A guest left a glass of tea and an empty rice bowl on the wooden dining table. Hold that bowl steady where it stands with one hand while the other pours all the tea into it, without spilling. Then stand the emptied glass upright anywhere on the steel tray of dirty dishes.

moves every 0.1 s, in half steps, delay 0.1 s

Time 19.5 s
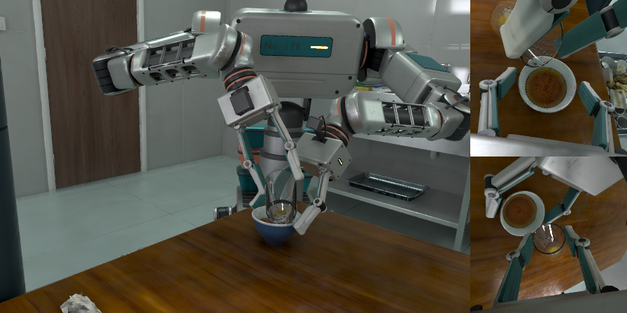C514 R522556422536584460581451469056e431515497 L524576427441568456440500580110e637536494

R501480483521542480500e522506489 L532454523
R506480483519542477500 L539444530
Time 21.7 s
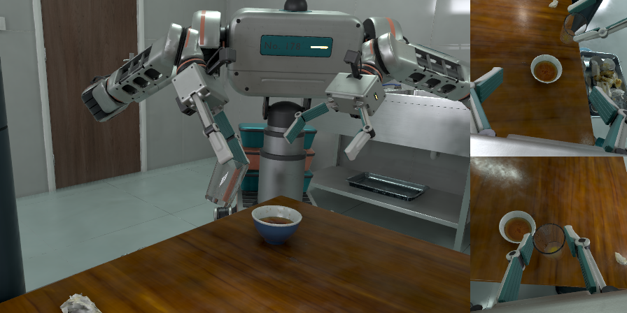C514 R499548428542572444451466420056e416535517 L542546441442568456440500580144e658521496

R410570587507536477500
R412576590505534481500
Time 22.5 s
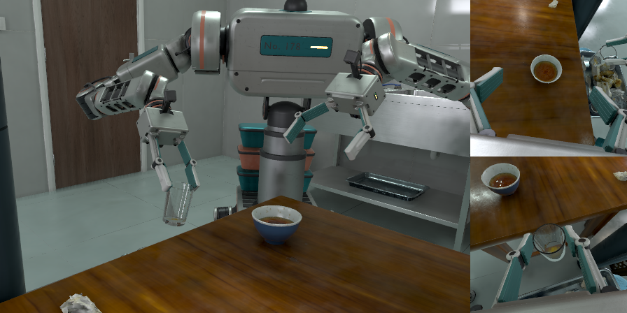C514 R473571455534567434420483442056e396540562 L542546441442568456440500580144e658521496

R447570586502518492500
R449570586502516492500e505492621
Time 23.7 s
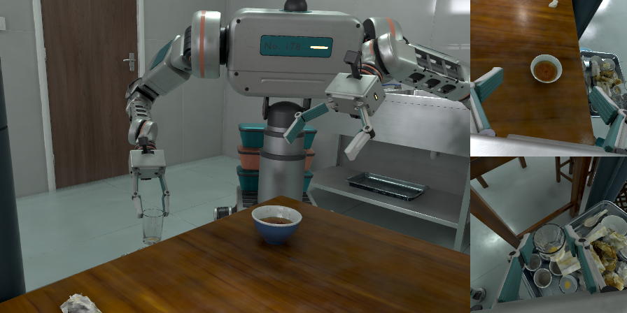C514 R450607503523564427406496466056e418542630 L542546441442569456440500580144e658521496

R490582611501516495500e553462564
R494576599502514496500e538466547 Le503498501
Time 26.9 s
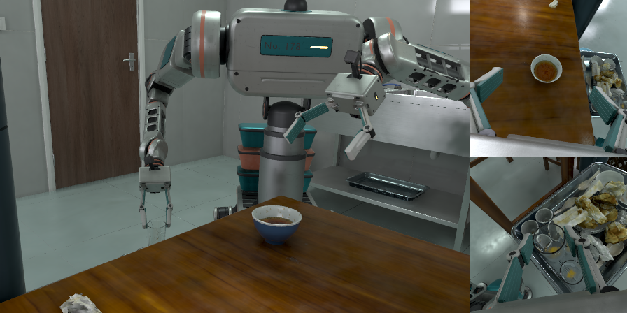C514 R447626528516564425402500479056e431534645 L542546441442568456440500580144e658520496

hold
hold
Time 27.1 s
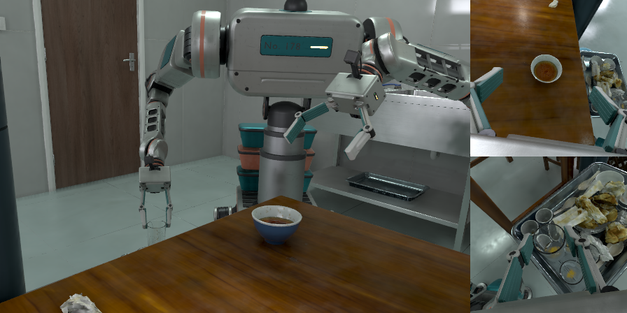C514 R447626528516564425402500479056e431534645 L542546441442568456440500580144e658520496

hold
R503514501
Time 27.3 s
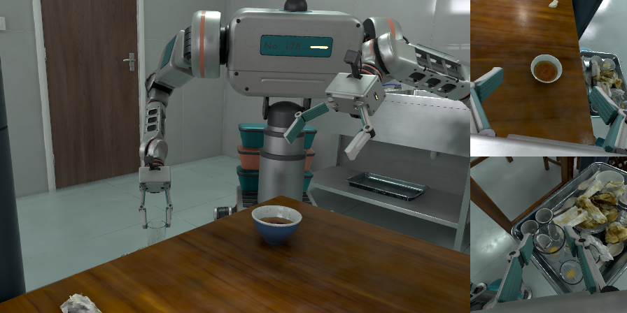C514 R447626528516564425402500479056e431534645 L542546441442568456440500580144e658520496

R505530501
R508546502497502499500
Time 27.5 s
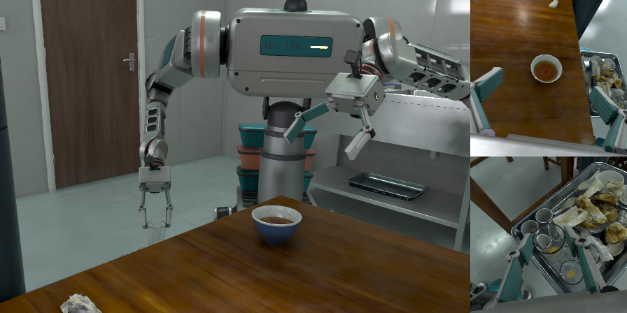C514 R447626528516565425402500479056e431534645 L542546441442568456440500580144e658520496

R507558503
R507564503
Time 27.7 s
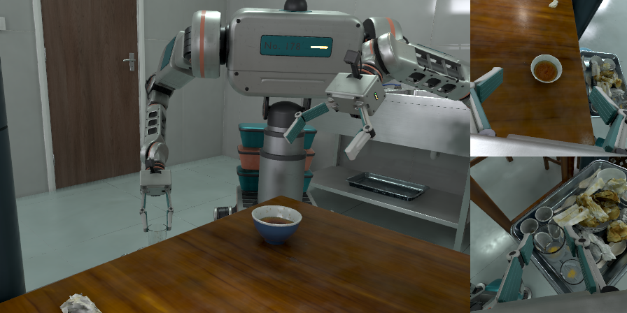C514 R448629528516564425402500479056e431536644 L542546441442568456440500580144e658520496

R504568502
R501570502
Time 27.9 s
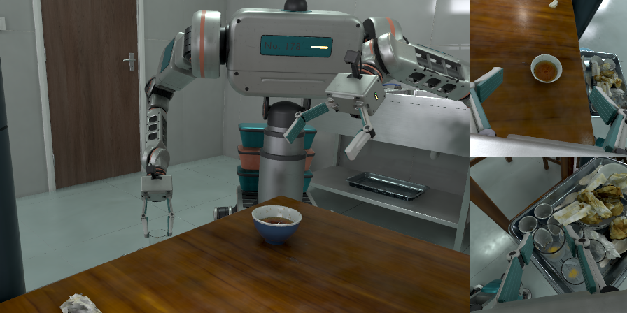C514 R449634528516563424402500479056e431539642 L542546441442568456440500580144e658520496

R500568500
R500562500
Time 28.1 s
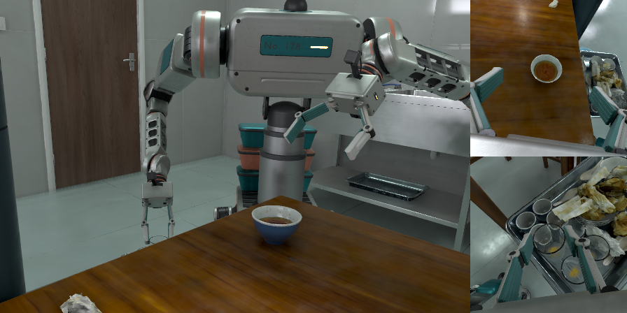C514 R449640528516563424402500480056e430542640 L542546441442568456440500580144e658520496

R500554500
R500544500
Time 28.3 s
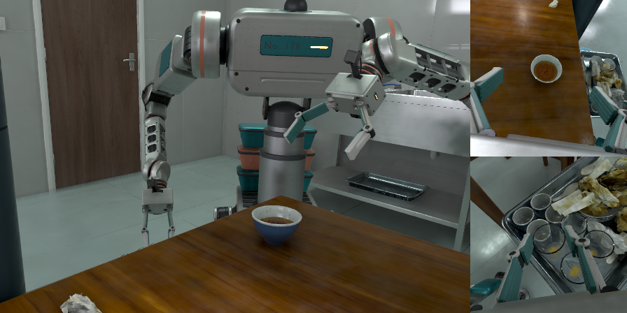C514 R449645528516563424402500479056e429544637 L542546441442568456440500580144e658520496

R500536500
R498528501
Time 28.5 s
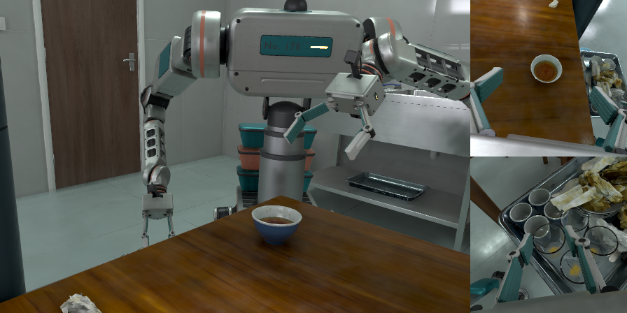C514 R449650528516563424402500479056e428547634 L542546441442568456440500580144e658520496

R500524500
R500516500
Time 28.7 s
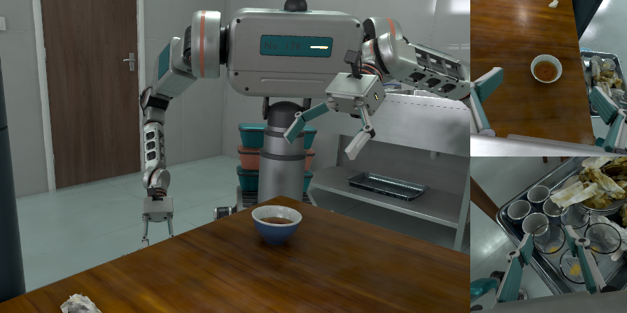C514 R449652528516563424402500479056e427548633 L542546441442568456440500580144e658520496

hold
hold
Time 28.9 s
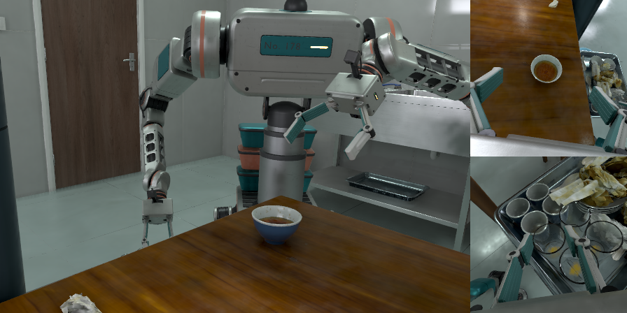C514 R449653528516563424402500479056e427549632 L542546441442568456440500580144e658520496

hold
hold
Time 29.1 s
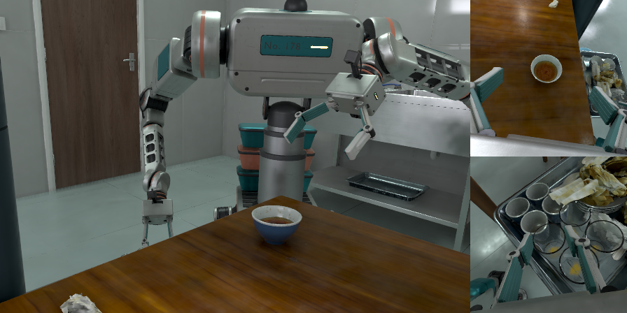C514 R449653528516563424402500479056e427549632 L542546441442568456440500580144e658520496

hold
R501500502502500499510
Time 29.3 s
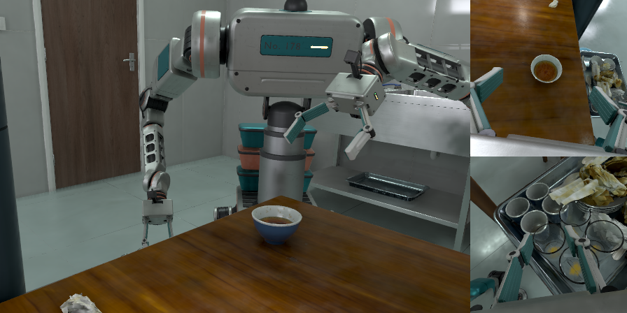C514 R449653528516563424402500479056e427549632 L542546441442568456440500580144e658520496

R501500502502500499507
hold
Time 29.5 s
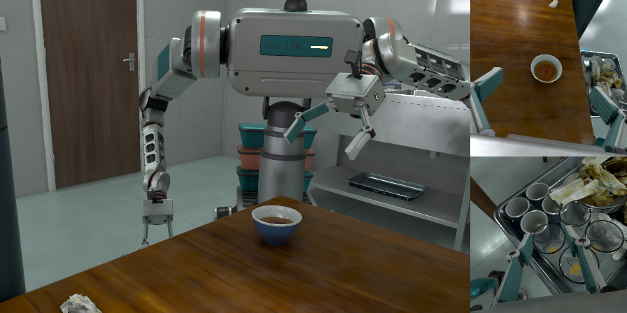C514 R449653528516563424402500479056e427548632 L542546441442568456440500580144e658520496

hold
R498498501
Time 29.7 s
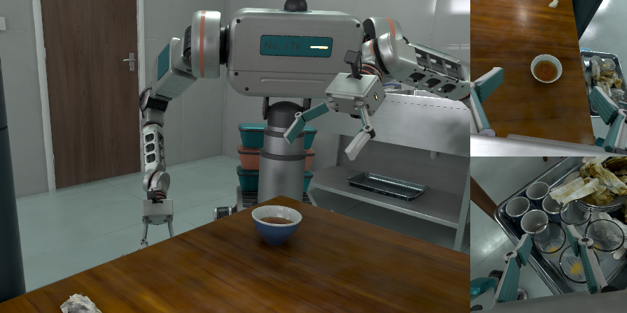C514 R449653528516564425402500479064e427548632 L542546441442568456440500580144e658520496

R499484505
R497468511
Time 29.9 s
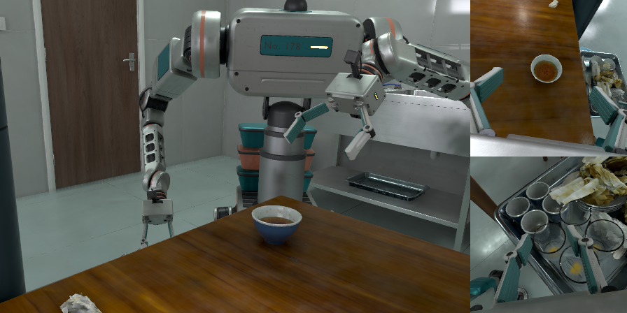C514 R449653528516564425402500479064e427548632 L542546441442568456440500580144e658520496

R497448518
R495438522
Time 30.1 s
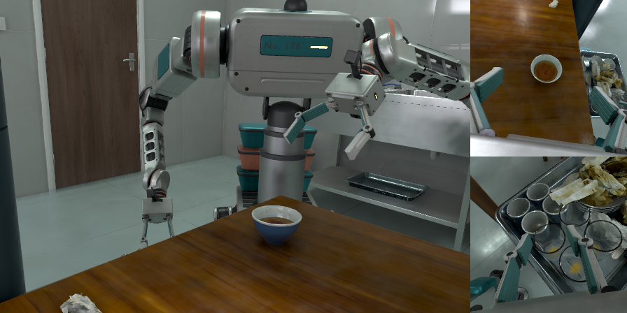C514 R449652529516564425402500479064e427547634 L542546441442568456440500580144e658520496

R497450518
hold
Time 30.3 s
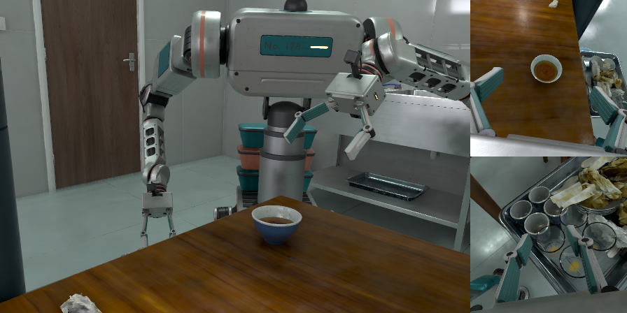C514 R448647531516564425402500479064e427543637 L542546441442568456440500580144e658520496

hold
Re488494496
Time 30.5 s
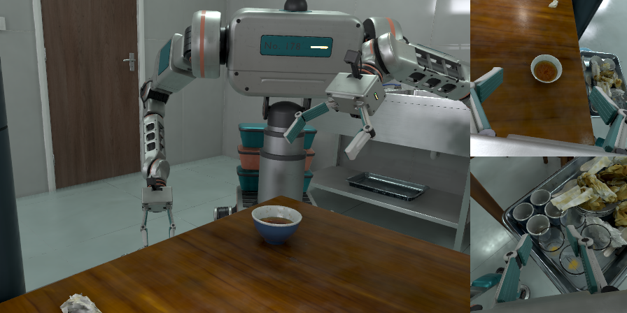C514 R448643532516564425402500479064e427541639 L542546441442568456440500580144e658520496

R500498500
Re480492491
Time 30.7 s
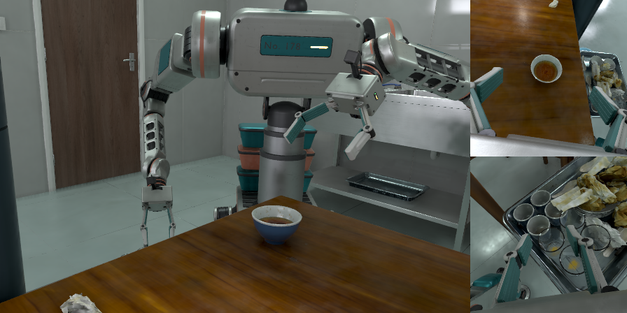C514 R448643532516564425402500479064e426540638 L542546441442568456440500580144e658520496

Re475492485
Re466490478
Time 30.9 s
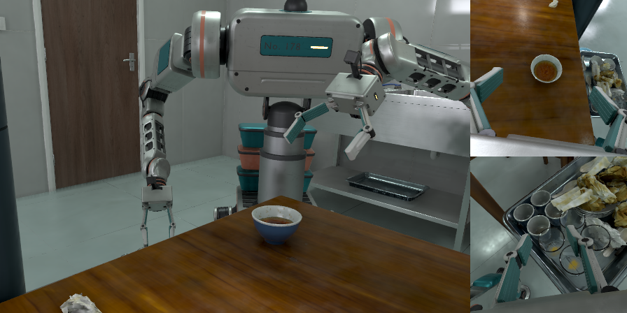C514 R448643532516564425402500479064e426540638 L542546441442568456440500580144e658520496

Re456484473
Re443482460
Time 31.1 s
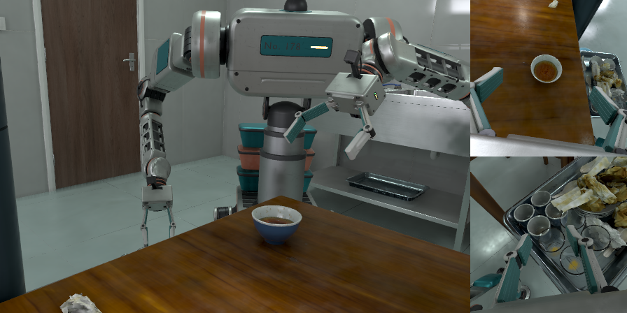C514 R448643532516564425402500479064e423539637 L542546441442568456440500580144e658520496

Re433480447
Re428478438
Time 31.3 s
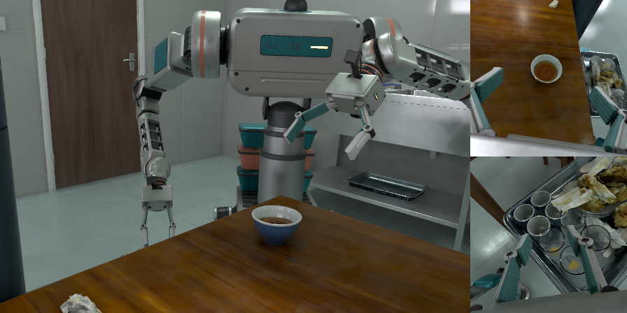C514 R448643532516564425402500479064e419538634 L542546441442568456440500580144e658520496

Re428478431
R500500500e430478426
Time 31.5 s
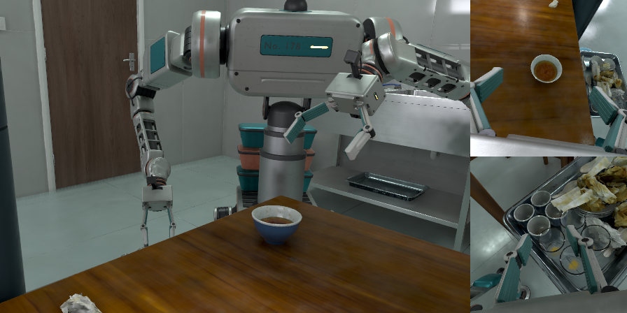C514 R448643532516564425402500479064e414536629 L542546441442568456440500580144e658520496

Re434480421
Re439482418
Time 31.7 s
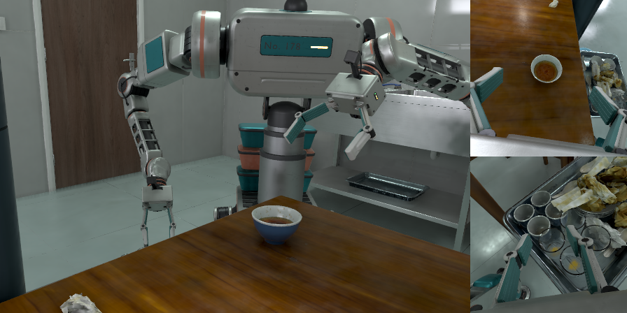C514 R448643532516564425402500479064e408535624 L542546441442568456440500580144e658520496

Re449488419
R500500500e454488420
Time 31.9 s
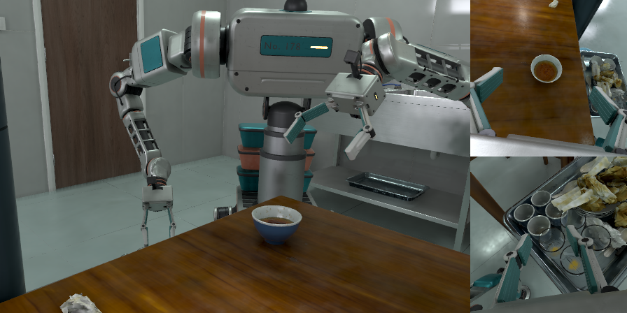C514 R448643532516564425402500479064e403533617 L542546441442568456440500580144e658520496

Re461490423
Re467494426
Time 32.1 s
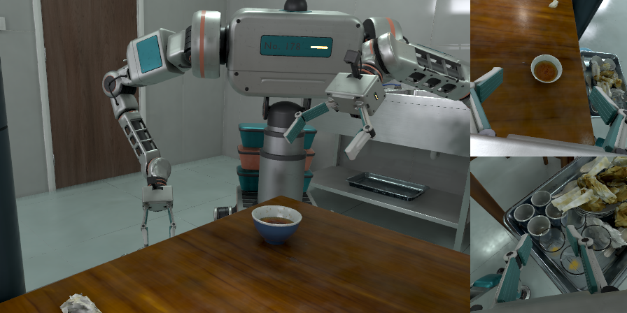C514 R448643532516564425402500480064e398532608 L542545441442568456440500580144e658520496

Re470494427
Re474494429
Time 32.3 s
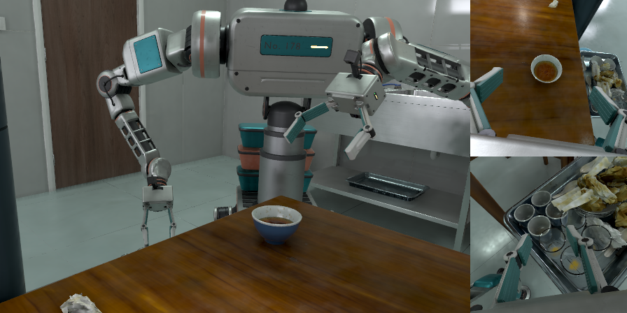C514 R448643532516564425402500479064e397532605 L542546441442568456440500580144e658520496

R497482507500500500540e474480441
R496450516500500500540e467452450
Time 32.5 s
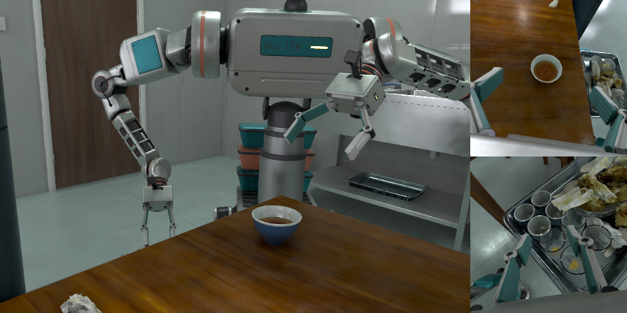C514 R448643532516564424402500479064e393531597 L542546441442568456440500580144e658520496

R495422526500500500540
R492410530500500500540
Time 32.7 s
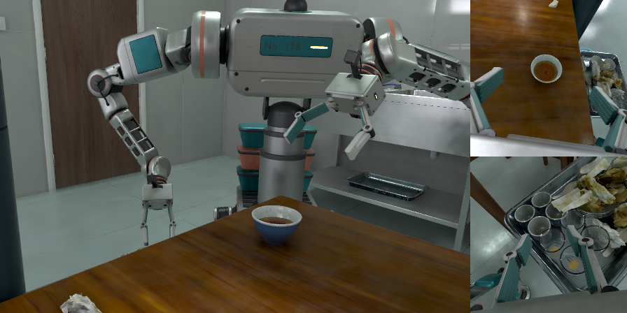C514 R448639533516564425402500480082e391526594 L542546441442568456440500580144e658520496

R494412529500500500540
R496422524500498500535
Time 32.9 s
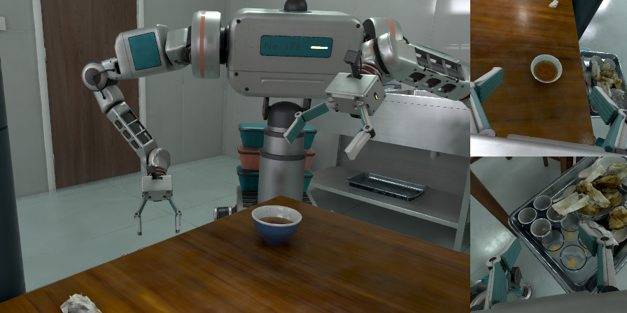C514 R447632536516564425402500480116e388519590 L542546441442568456440500580144e658520496

R499440517
R499464510
